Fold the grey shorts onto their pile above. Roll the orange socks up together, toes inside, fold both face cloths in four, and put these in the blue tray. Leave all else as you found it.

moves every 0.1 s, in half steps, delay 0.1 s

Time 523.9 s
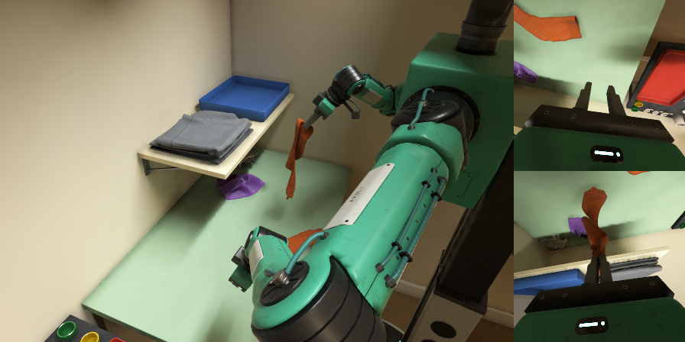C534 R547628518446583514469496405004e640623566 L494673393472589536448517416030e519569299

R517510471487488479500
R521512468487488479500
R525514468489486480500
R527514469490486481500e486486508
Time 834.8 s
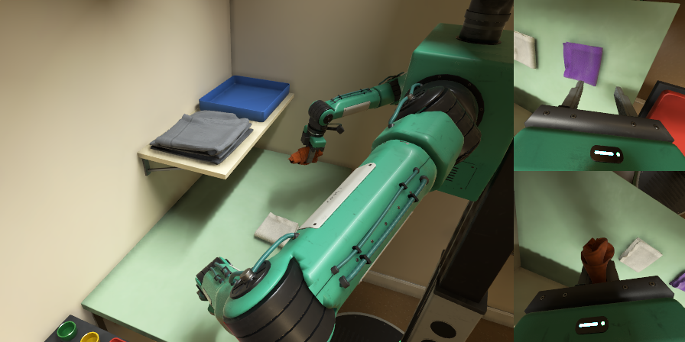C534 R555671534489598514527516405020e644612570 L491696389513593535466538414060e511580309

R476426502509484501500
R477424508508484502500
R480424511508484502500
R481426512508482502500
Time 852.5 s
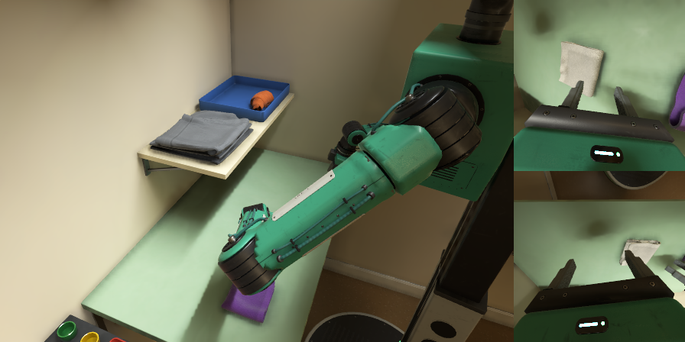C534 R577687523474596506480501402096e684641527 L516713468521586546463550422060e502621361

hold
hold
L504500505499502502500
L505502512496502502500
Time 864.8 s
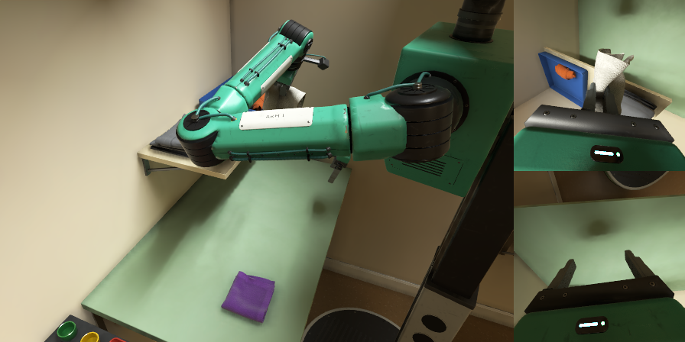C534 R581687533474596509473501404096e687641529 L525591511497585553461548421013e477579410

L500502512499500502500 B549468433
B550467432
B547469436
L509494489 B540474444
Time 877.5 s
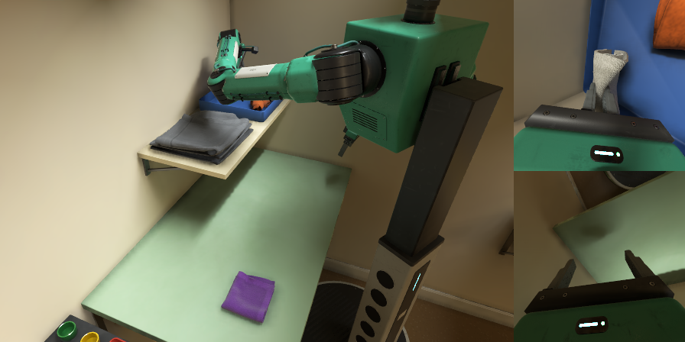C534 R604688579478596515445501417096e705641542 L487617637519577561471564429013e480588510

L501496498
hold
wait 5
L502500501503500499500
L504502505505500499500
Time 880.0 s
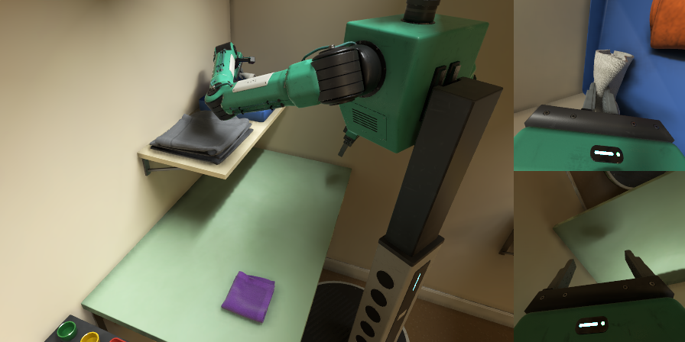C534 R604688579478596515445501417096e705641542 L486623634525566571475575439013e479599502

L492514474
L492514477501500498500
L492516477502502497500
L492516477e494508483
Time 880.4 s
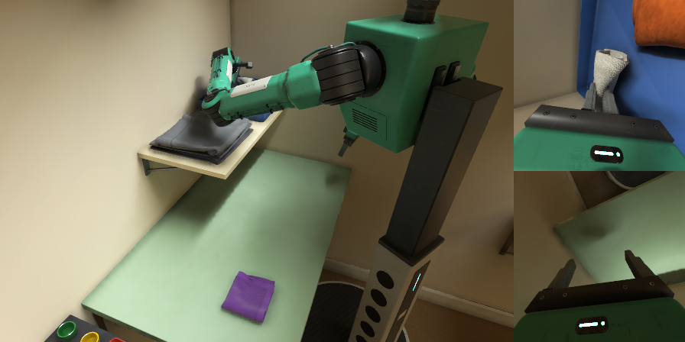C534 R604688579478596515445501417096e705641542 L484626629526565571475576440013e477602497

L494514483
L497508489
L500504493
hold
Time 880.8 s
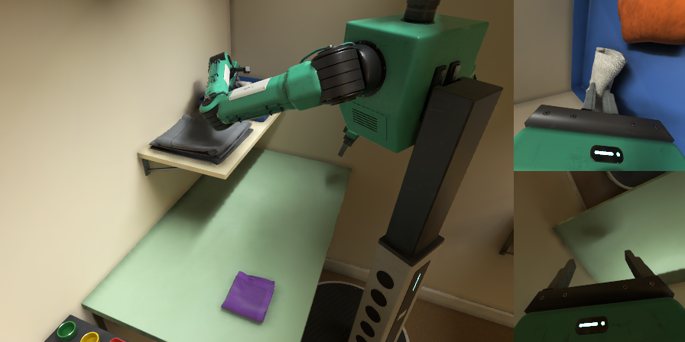C534 R604688579478596515445501417096e705641542 L483629626527565571476576440013e476603494

hold
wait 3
L504496498
hold
L501496498
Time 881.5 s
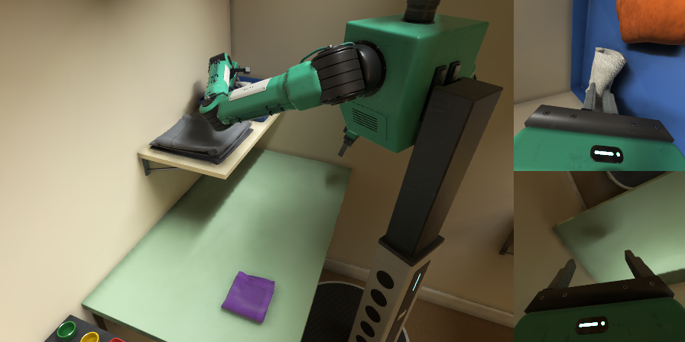C534 R604688579478596515445501417096e705641542 L483630626527565571476576440013e476604494

hold
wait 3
L502496497e488480500
Le476458498
Le473448498
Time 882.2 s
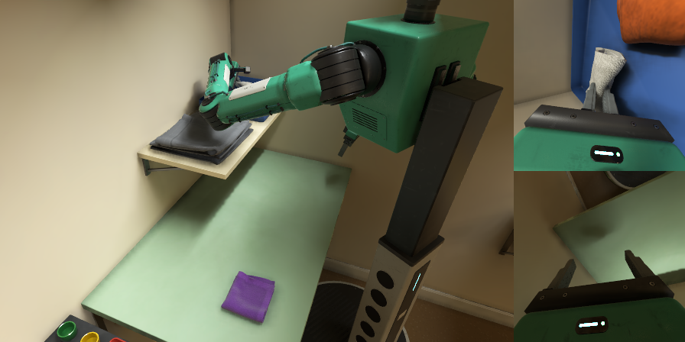C534 R604688579478596515445501417096e705641542 L483629626527565571476576440013e475602494

Le477448500
Le479448504
Le483446506
Le486448508
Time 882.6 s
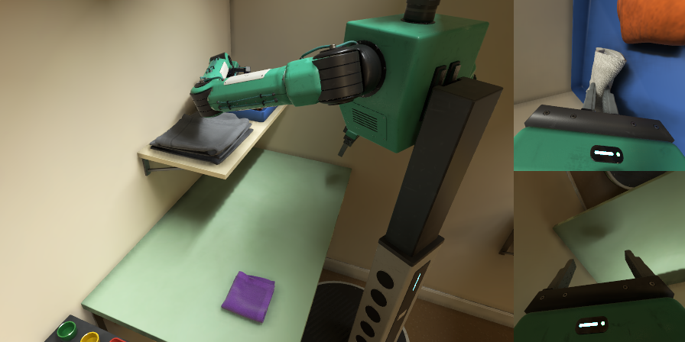C534 R604688579478596515445501417096e705641542 L483629626527565571476576440013e469591493

Le490450513
Le493456508
L499498497
hold
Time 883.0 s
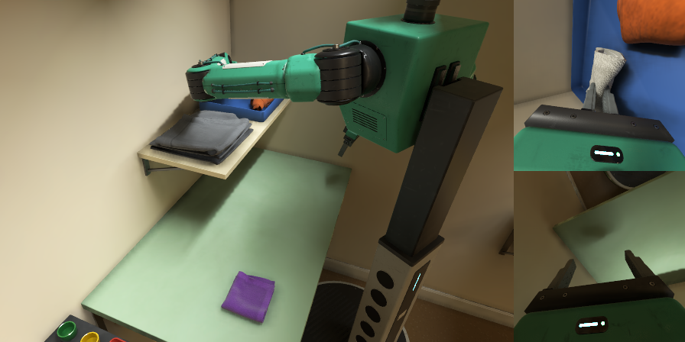C534 R604688579478596515445501417096e705641542 L483629626527564571476576440013e466579494

L502498497
hold
hold
hold
L500500493500500500500
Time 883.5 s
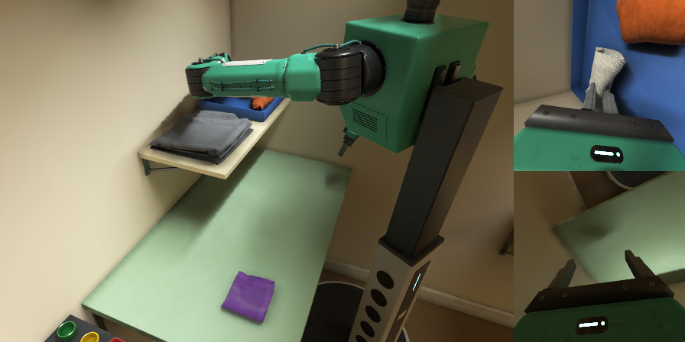C534 R604688579478596515445501417096e705641542 L483629626527565571476576440013e466579494

L499504490497500501500
L496510486495500501500e501494503
L496512484495502501500
L496516484492502502500
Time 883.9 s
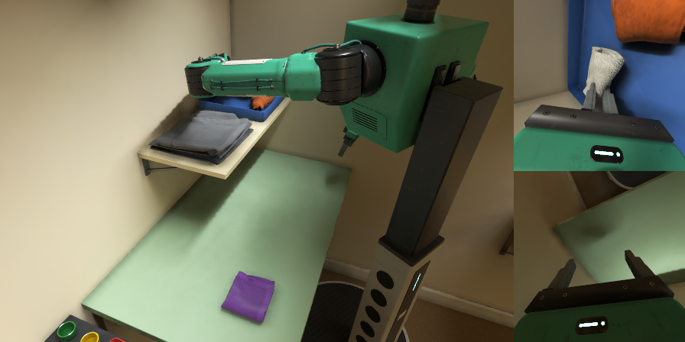C534 R604688579478596515445501417096e705641542 L482631624527567569475574438013e465578494

L497518485489500503500
L499518490488500505500
L499520490485502505500
L498522492483500506500
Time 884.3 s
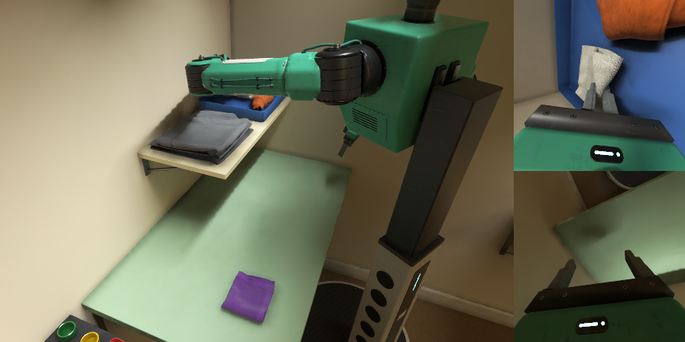C534 R604688579478596515445501417096e705640542 L481636622526573564472569433013e466577495

L500518493482500508500
L501514494484500507500
L500510496488500505500
L500504496494500503500
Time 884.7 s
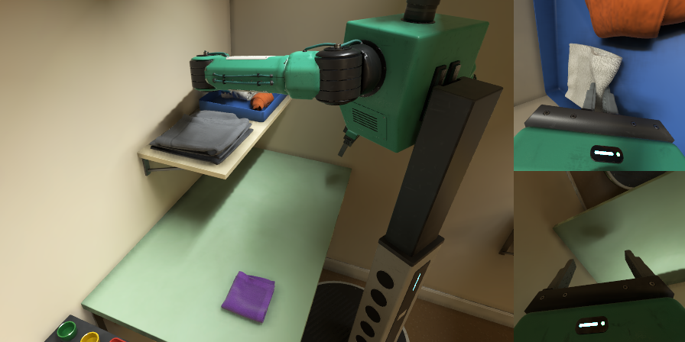C534 R604688579478596515445501417096e705640542 L481640621522581555470559425013e468575499

hold
hold
L501500498
hold
L503500502
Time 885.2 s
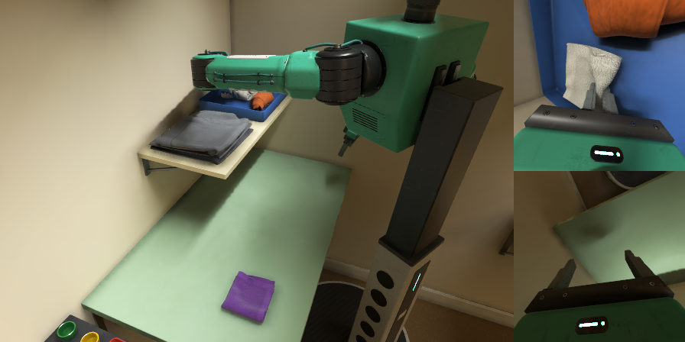C534 R604688579478596515445501417096e705640542 L481640621522582553469558424013e468575500

L504500505497500501500
L507500508
L507498511
L509498512499500502500
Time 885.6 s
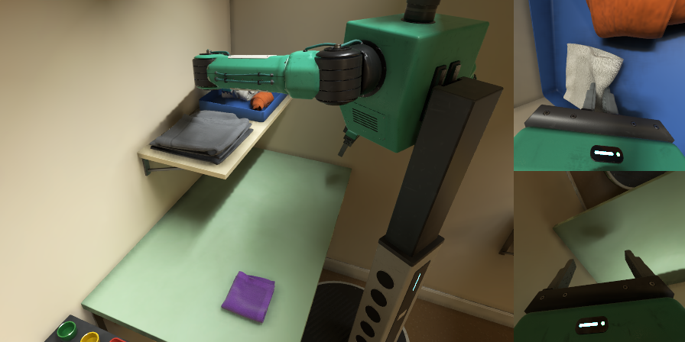C534 R604688579478596515445501417096e705640542 L481640623522582553469557424013e470575502

L507498511497500501500
L506500513497500501500
L508500514
L506500513499500502500
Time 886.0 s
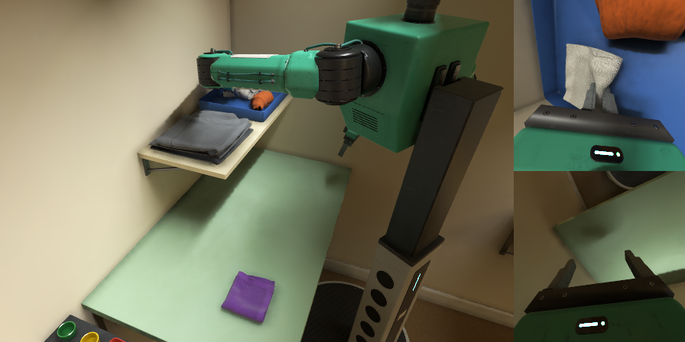C534 R604688579478596515445501417096e705640542 L483640626521583551469556423013e472575506

L507498511
L507498511497500501500
L507500511
L508500514497500501500
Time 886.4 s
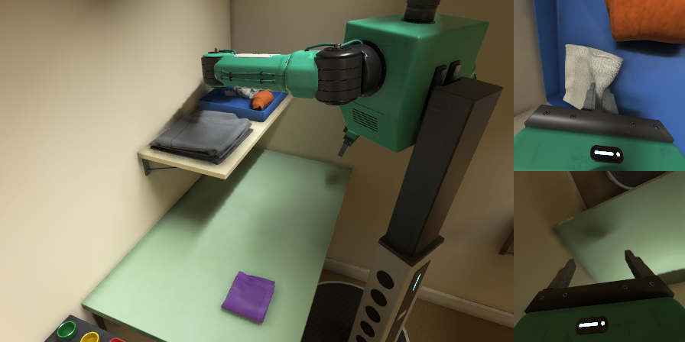C534 R604688579478596515445501417096e705640542 L484640629521584551468555423013e475576509

L508500514e523496525
L506498513499500502500
L507498511499500502500
L505500507
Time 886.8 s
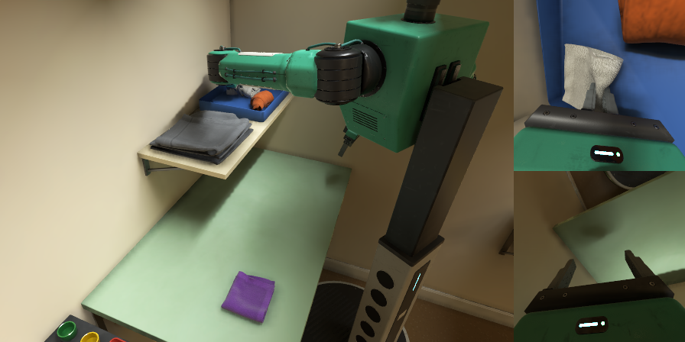C534 R604688579478596515445501417096e705640542 L486641632521584550468554422013e479575513

L504498505497500501500
hold
hold
hold
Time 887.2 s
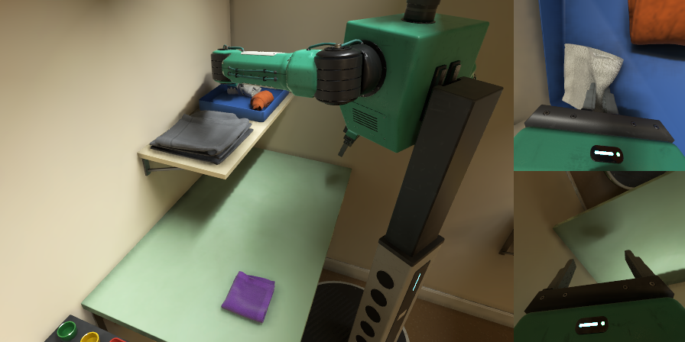C534 R604688579478596515445501417096e705640542 L486641634520585549468553421013e481575516

hold
hold
L500500496
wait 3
L498496492497500501521
L496494486496500502500
L496492486494500503500
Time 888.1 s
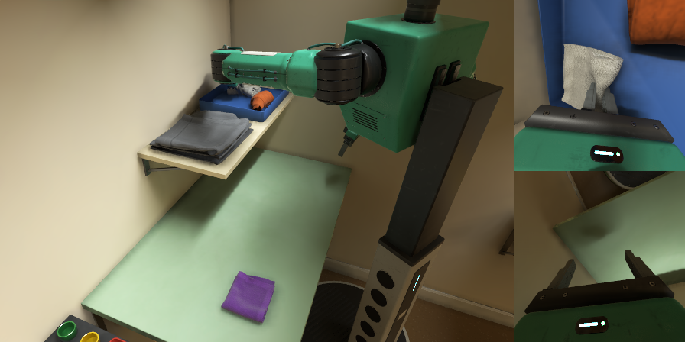C534 R604688579478596515445501417096e705640542 L486641634520585548468552421018e481575516

L498492487494500503500
hold
hold
hold
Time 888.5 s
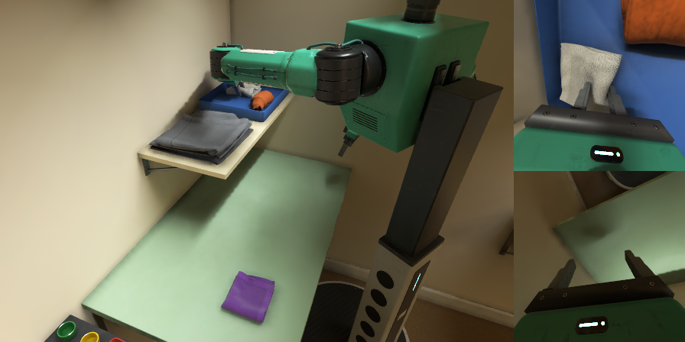C534 R604688579478596515445501417096e705640542 L486640632519587545467549419034e480573515

L497494489497500501522
L496490484495500501500
L492486477494500503500
L492484474493500505500
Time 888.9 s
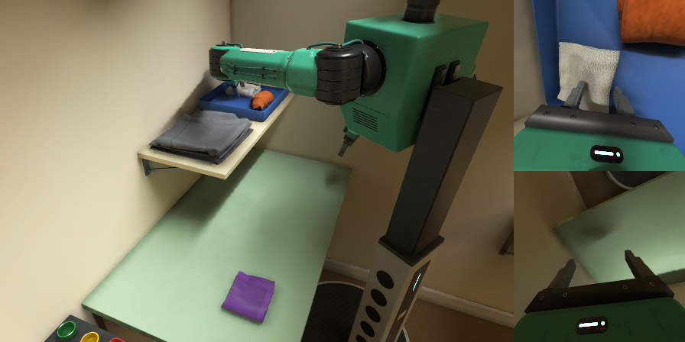C534 R604688579478596515445501417096e705640542 L485639630518589543466546418056e480572515

L491480472494500503500
L491478472495500501500
L493476473495500501500
L495476476
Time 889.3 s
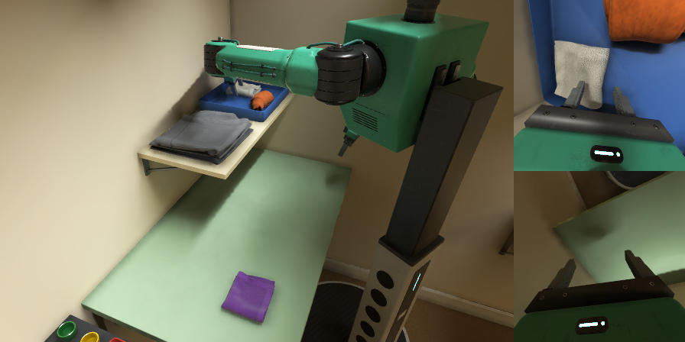C534 R604688579478596515445501417096e705640542 L483635625516591539465542416056e476568512

L495476476497500501500
L496474475497500501500
L498472476497500501500
L497472477497500501500e491478488
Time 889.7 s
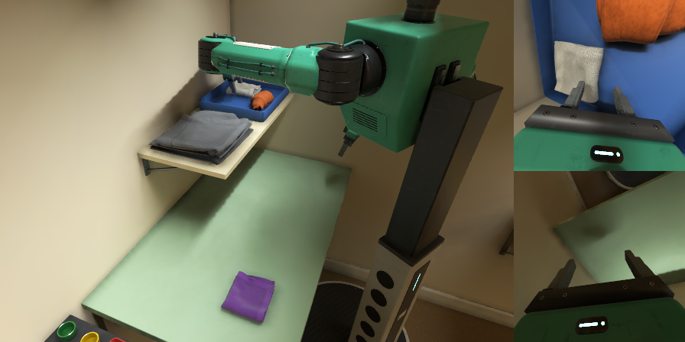C534 R604688579478596515445501417096e705640542 L482630620515592537465540415056e473565508

L500472479497500501500
L499470481497500501500
L502478485
L502484489
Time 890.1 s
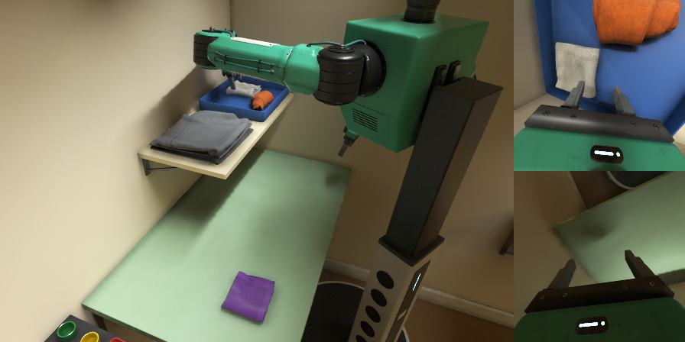C534 R604688579478596515445501417096e705640542 L481624617514593535465538414056e470560505

L501492494
hold
hold
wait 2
L501488482499500502508
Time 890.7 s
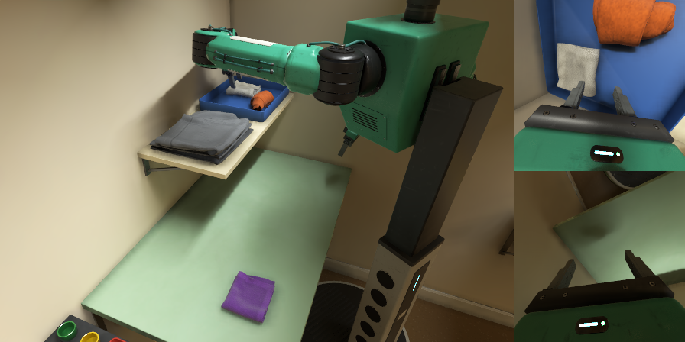C534 R604688579478596515445501417096e705640542 L481623616514593535465538414056e470559504

L500478468498498503500
L498466451499498506500
L501460438499498506500
L500456431499498506500e473458450
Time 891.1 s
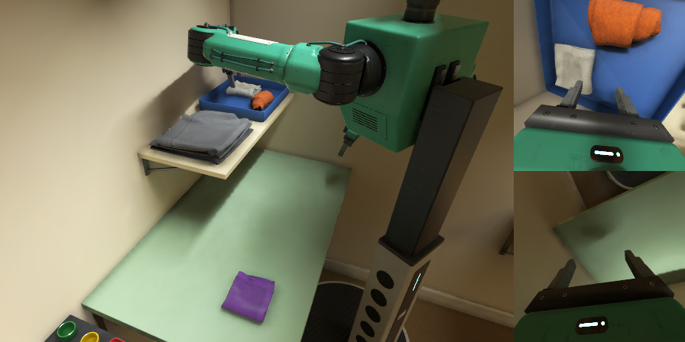C534 R604688579478596515445501417096e705640542 L481620611512593534465536414064e466555499

L500456431497498505500
L499456433496498507500
L500458436496498507500
L501468450497500505500
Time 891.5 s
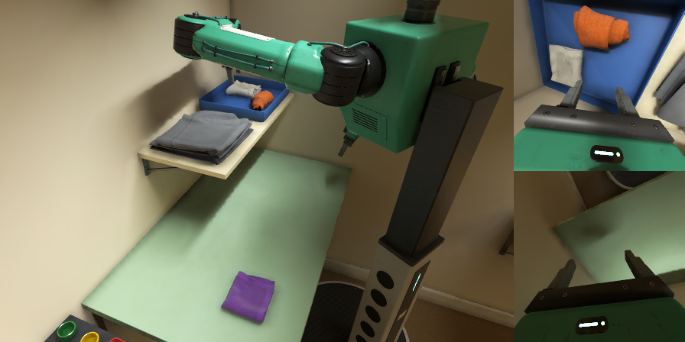C534 R604688579478596515445501417096e705641542 L481611597506594533464533413064e461547487

L501478466498500503500
L501488482
hold
hold
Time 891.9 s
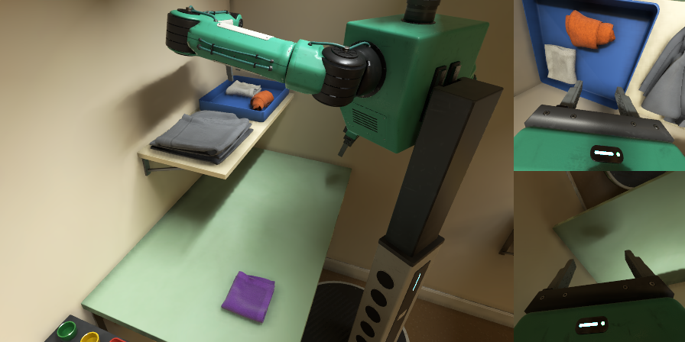C534 R604688579478596515445501417096e705641542 L481606589503595532464531412064e459543481

hold
hold
L503498499
hold
hold
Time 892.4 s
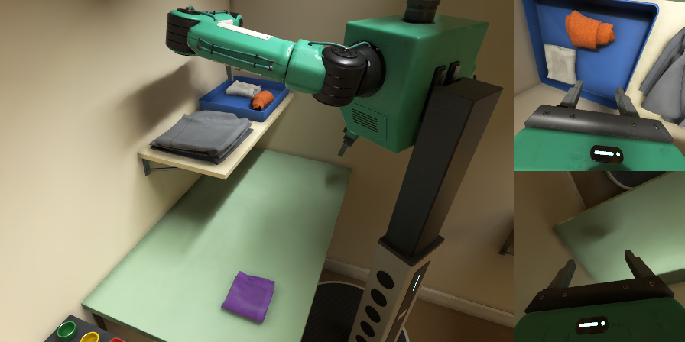C534 R604688579478596515445501417096e705641542 L481606589503595532464531412064e459543481

hold
B497502504
B488506515
B475513531
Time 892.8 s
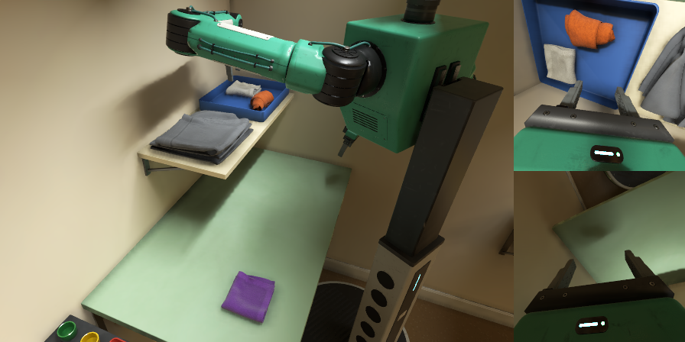C534 R603688579478596515446500416096e705641542 L480606588503595531465530412064e459543480

B463519547
B453524558
B447527565
B445528567
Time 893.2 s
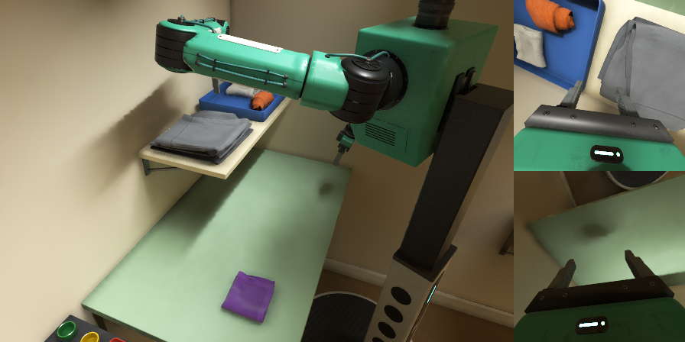C534 R591688557476596512458501409096e698641537 L468606548499595532478531407064e461543444

B448526564
B455522557
B464518546
B476512531
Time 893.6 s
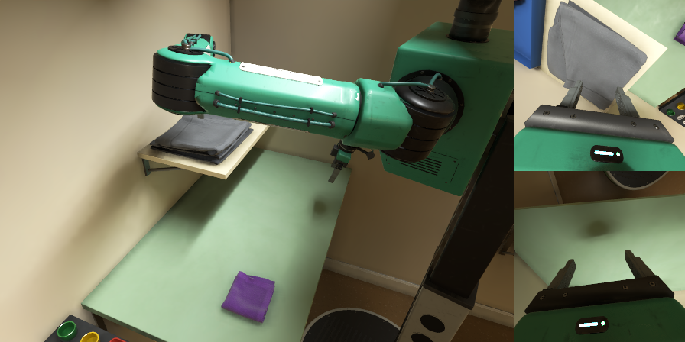C534 R580687528474596508475501403096e688641528 L461605497493595532495531405064e473543394

B489506514
hold
hold
hold
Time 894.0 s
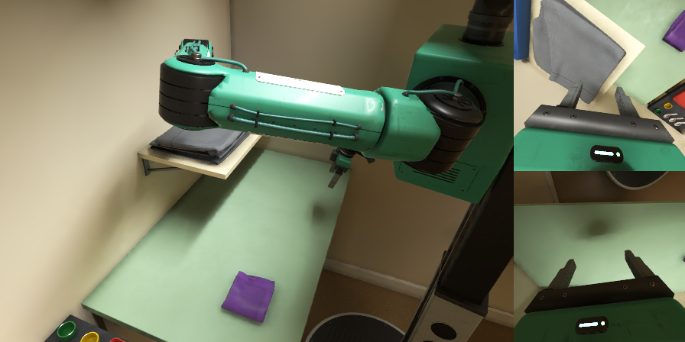C534 R579688523474596506479501402096e686641525 L460606488492595531499531405064e479544379

hold
hold
hold
hold
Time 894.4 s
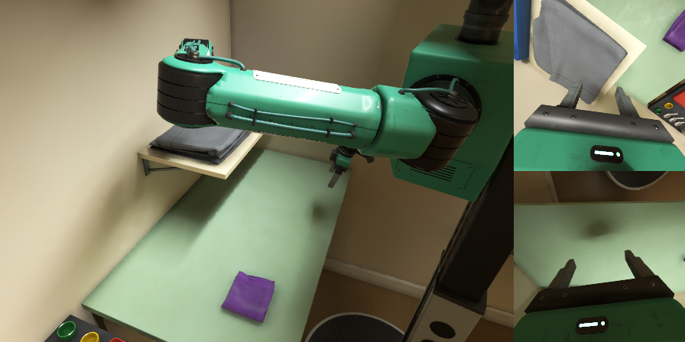C534 R579687523474596506479501402096e686641525 L461605488492595531498531405064e479543379

hold
hold
L503498499
L504496489
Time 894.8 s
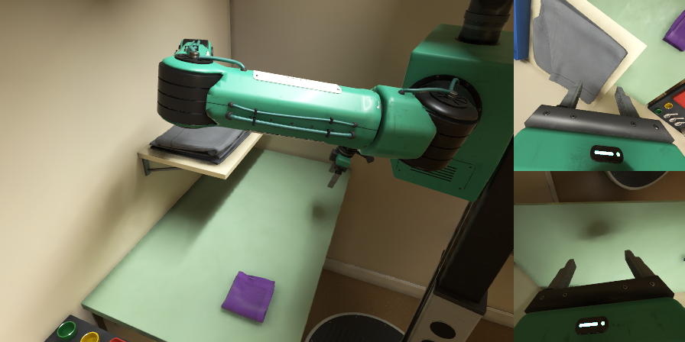C534 R579688523474596506479501402096e686641525 L460606488492595531499531405064e479543379

L504496470500502500500
L504500449500504500500
L505504427497506501500
L504508412497506501500
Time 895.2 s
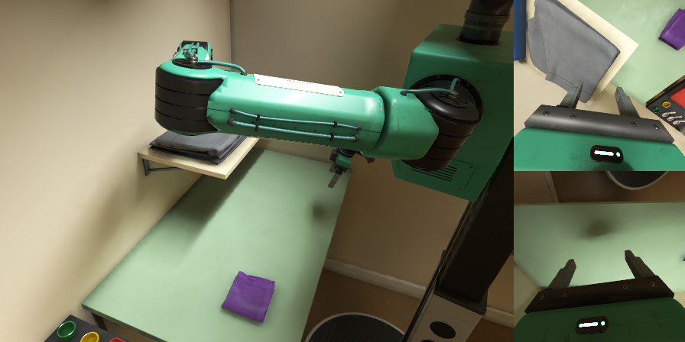C534 R579688523474596506479501402096e686641525 L461606481492595531497530405064e479544374

L506512409498508499500e511508421
L510516411498508499500e514506423
L510518414497508501500
L512522415497508501500
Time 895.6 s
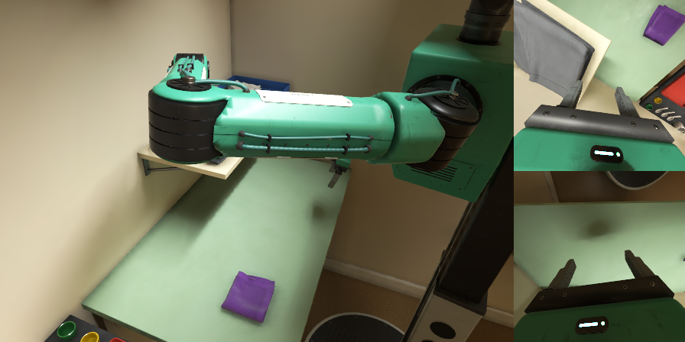C534 R579688523474596506479501402096e686641525 L462609462494595530491529405064e481545357

L514528416496508500500
L517530418496508500500
L521534420496510500500
L523540423498510499500
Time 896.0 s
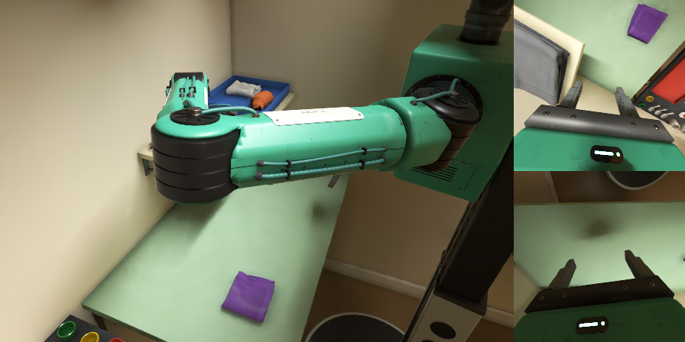C534 R579688523474596506479501402096e686641525 L464615444495596528485527405064e486549341

L525546429499508497500
L526552434501506498500e529516450
L528556440501506498500
L527560444501506498500
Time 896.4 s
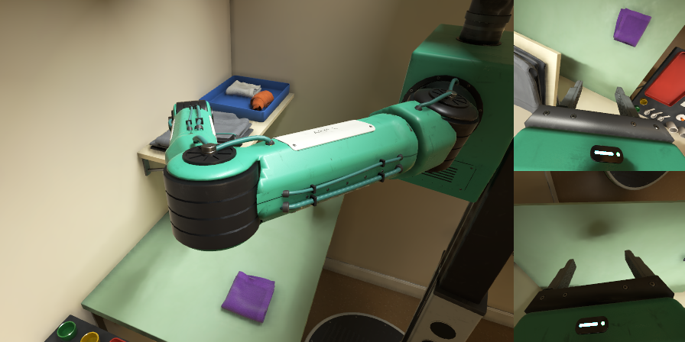C534 R579688523474596506479501402096e686641525 L469626429498596528480527406064e493553327

L526566446501506498500
L524568449500506500500
L525570452500506500500
L527572458501506498500
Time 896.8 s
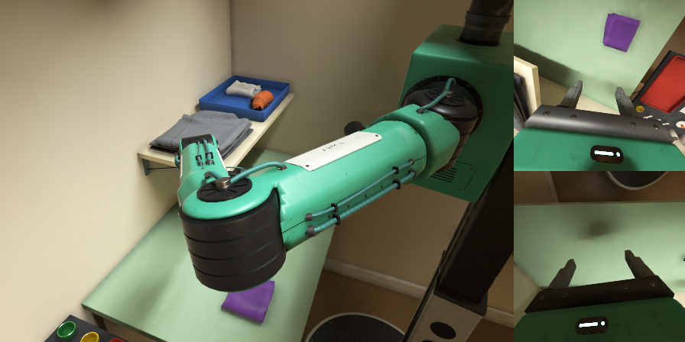C534 R579688523474596506479501402096e686641525 L474641418500596528476528407064e499558318

L526574462501504498500
L526576467501504498500e506514494
L528576472501506498500e498510503
L527578477501506498500e494518510
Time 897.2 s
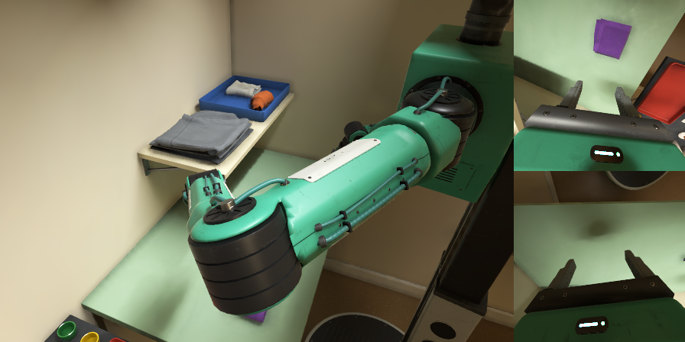C534 R579687523474596506479501402096e686641525 L479657410503596529473529408064e502562315

L529580482501506498500e490520513
L530582485501506498500
L528582488501506498500
L527582490502504497500
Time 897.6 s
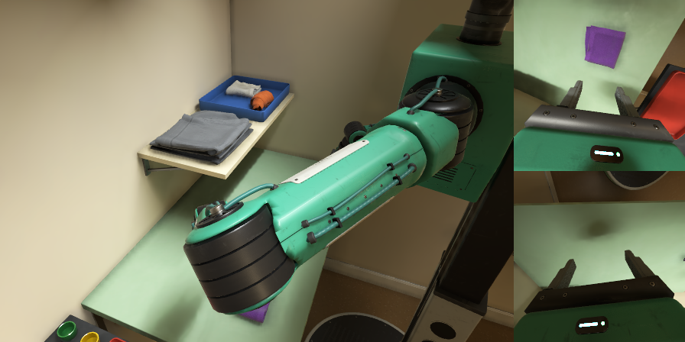C534 R579688523474596506479501402096e686641525 L485675406506595530469530410064e500566317

L526582492502504497500
L526582492502504497500
L524582495502504497500
L521584496502504497500
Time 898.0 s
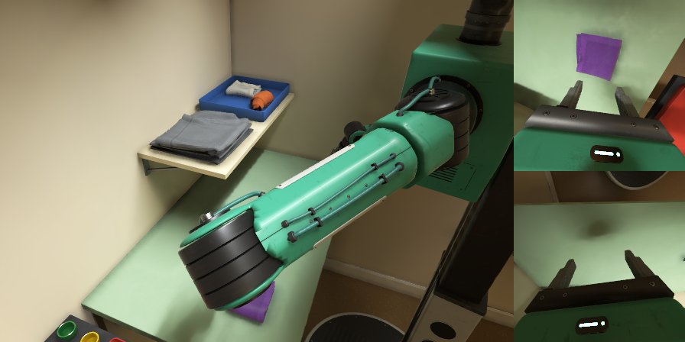C534 R579688523474596506479501402096e686641525 L490693405509595531467532411064e497574323

L521584496501504498500
L518574497501504498500
L513554498501504498500
L507532500
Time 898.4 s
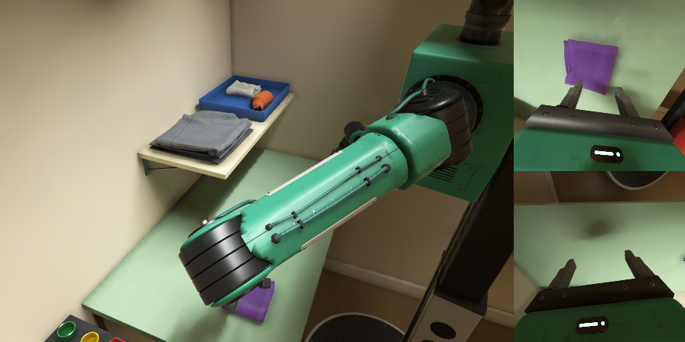C534 R579688523474596506479501402096e686641525 L493710404513594532465534413064e494584330

L504512500
hold
hold
L503504502
L506512506497500501500
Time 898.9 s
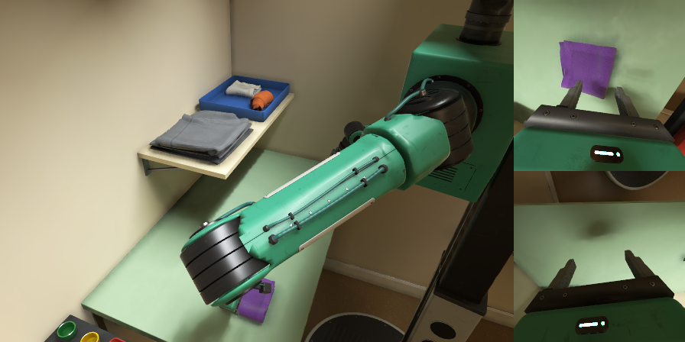C534 R579688523474596506479501402096e686641525 L494713404513594532465534413064e494586332

L510520510496500502500
L511526513496500502500
L510530510495500501500
L508532509495500501500
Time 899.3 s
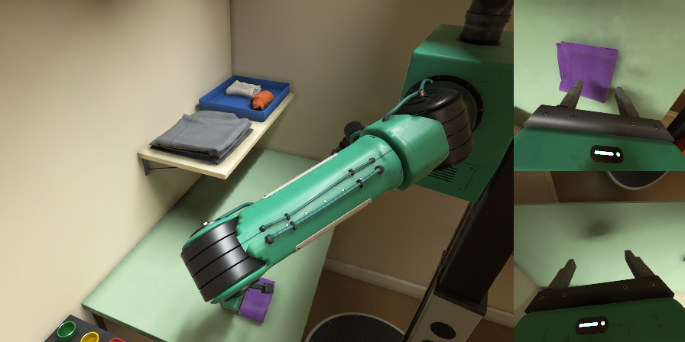C534 R579688523474596506479501402096e686641525 L495718406512595530464532412064e493590336

L505532507496500502500
L504532505496500502500
L503532502496500502500
L503532502
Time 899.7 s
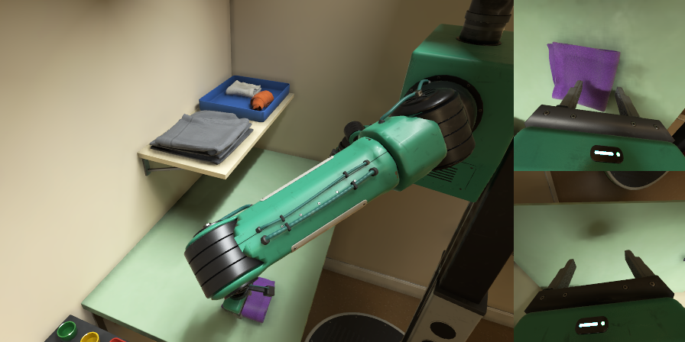C534 R579688523474596506479501402096e686641525 L496725407511596526464529411064e493595341

L503526499497500501500
L502516501
hold
hold
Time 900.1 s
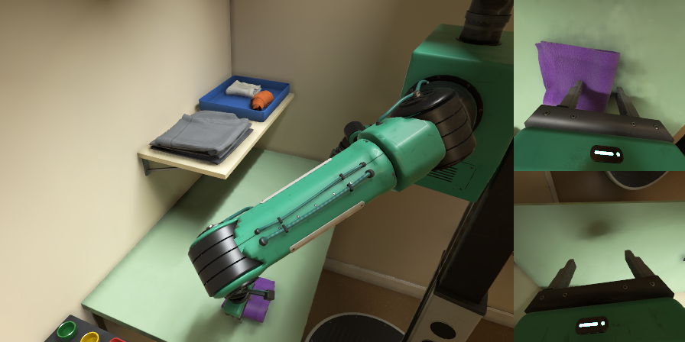C534 R579688523474596506479501402096e686641525 L496730408510596525464527411063e493599344

hold
hold
L503502502504500500494
L504502505508500498500
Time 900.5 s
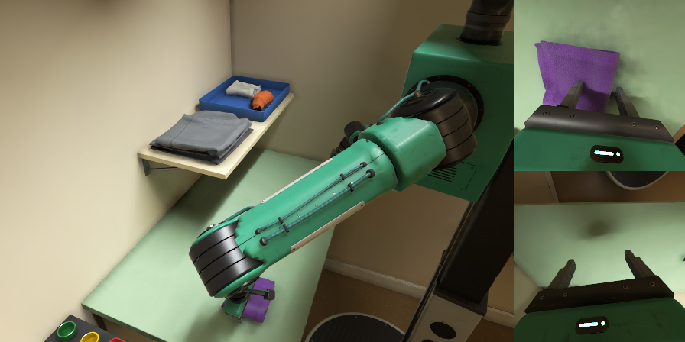C534 R579688523474596506479501402096e686641525 L496730408510596524464526411064e493599344

L505502507509500496500
L507502508509500496494
L507502511509500496500
L507502511509500496494
